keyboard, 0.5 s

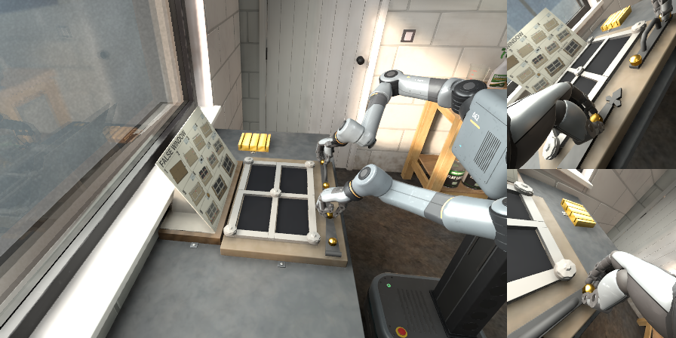R 296 691 1058, 0 100 1, -38 -1 92, 16, tips 18 31 123, 25 63 125, 6 65 125, -13 42 57. L 252 692 730, -1 100 -1, 85 0 -52, 13, tips 25 -31 123, 25 -64 125, 6 -57 123, -13 -42 57. Base. Camera 718, -1 57 82, 100 1 0

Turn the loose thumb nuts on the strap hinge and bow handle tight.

R> x15 thumb -1 -3 1 index 0 1 0 middle 0 2 0 ring 0 1 0 L> d1 s1 e21 x13 thumb -3 1 1 index 0 1 -1 middle 0 -2 1 ring 0 -2 -1 B 0 0 -0.1
